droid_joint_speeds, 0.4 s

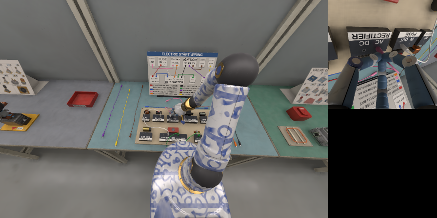R joints 13 31 9 131 72 26 -141, 450 90 77, 20 47 -86, 33 79 52, 1, tips 0 -9 147, 8 2 144, -7 3 144. Torso joints 577. Base. Head 0 55. Camera 12 151 770, 57 0 -82, 0 -100 0

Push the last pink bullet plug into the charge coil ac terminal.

[0.00, 0.00, 0.00, 0.00, 0.00, 0.00, 0.00, 0.94, 0.000, 0.000, 0.000, -0.012, -0.003, 0.003, 0.009, -0.003, 0.003, 0.000, 0.000, 0.000, 0.000, 0.00, 0.00]
